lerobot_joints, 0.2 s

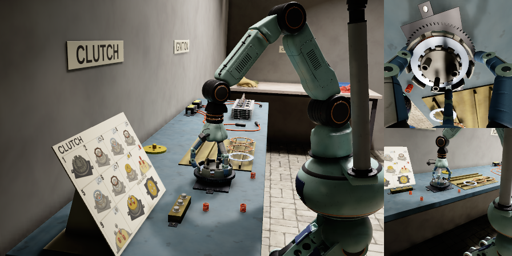R joints -28 19 113 -7 40 82, 379 203 54, 1 0 -100, 65 -76 1, 112, tips 0 -74 148, 51 29 147, -51 31 147. Torso joints 249. Base. Camera 290 1419 476, 13 -96 -24, -99 -14 3
{"j1.pos": -27.5, "j2.pos": 18.6, "j3.pos": 112.8, "j4.pos": -7.3, "j5.pos": 40.2, "j6.pos": 81.9, "grip.pos": 79, "thumb_x.pos": 0.0, "thumb_y.pos": -74.1, "thumb_z.pos": 147.5, "index_x.pos": 51.3, "index_y.pos": 29.4, "index_z.pos": 146.8, "middle_x.pos": -50.7, "middle_y.pos": 30.6, "middle_z.pos": 146.8, "t1.pos": 248.8, "forward.pos": 0.0, "left.pos": 0.0, "turn_left.pos": 0.0}

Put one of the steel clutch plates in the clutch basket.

{"j1.pos": -27.7, "j2.pos": 18.3, "j3.pos": 112.8, "j4.pos": -7.7, "j5.pos": 40.5, "j6.pos": 82.3, "grip.pos": 81, "thumb_x.pos": 0.0, "thumb_y.pos": -79.6, "thumb_z.pos": 147.5, "index_x.pos": 51.3, "index_y.pos": 29.2, "index_z.pos": 146.7, "middle_x.pos": -50.5, "middle_y.pos": 30.5, "middle_z.pos": 146.8, "t1.pos": 248.8, "forward.pos": 0.0, "left.pos": 0.0, "turn_left.pos": 0.0}
